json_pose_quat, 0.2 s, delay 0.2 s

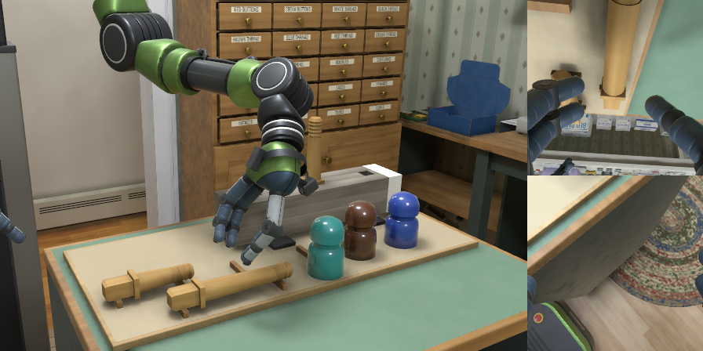R 515 -7 83, 39 43 -81, 80 -60 7, 126, tips 0 -75 146, 12 74 147, -12 74 147. L 666 300 94, 1 -50 -87, 100 1 0, 49, tips 0 33 146, 12 -33 147, -12 -33 146. Base. Camera 1310 -27 433, -83 47 -32, 49 87 2
{"right": {"position": [0.515, -0.007, 0.083], "rotation": [0.105, -0.847, -0.436, -0.286], "gripper": 0.126, "thumb": [0.000, -0.075, 0.146], "index": [0.012, 0.074, 0.147], "middle": [-0.012, 0.074, 0.147]}, "left": {"position": [0.666, 0.300, 0.094], "rotation": [0.185, 0.680, 0.687, -0.180], "gripper": 0.049, "thumb": [0.000, 0.033, 0.146], "index": [0.012, -0.033, 0.147], "middle": [-0.012, -0.033, 0.146]}, "base": [0.000, 0.000, 0.000]}

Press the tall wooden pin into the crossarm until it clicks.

{"left": {"position": [0.666, 0.277, 0.053], "rotation": [0.184, 0.683, 0.684, -0.181], "gripper": 0.019, "thumb": [0.000, 0.019, 0.143], "index": [0.012, -0.021, 0.145], "middle": [-0.012, -0.021, 0.145]}}
